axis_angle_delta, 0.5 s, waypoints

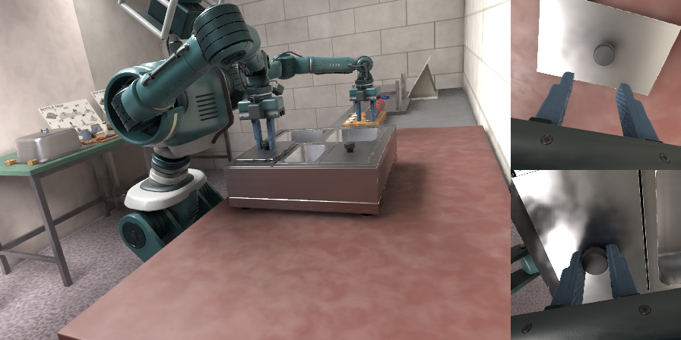R 259 -15 148, 0 0 -100, 100 -4 0, 25. L 429 620 77, -1 0 -100, 95 -31 -1, 48. Base. Camera 647 -926 383, -41 87 -29, 91 38 -14

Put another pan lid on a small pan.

right position: 0.0 0.0 -0.8; gripper: 4.4
left position: 0.0 0.0 0.0
base: 0.0 0.0 0.0
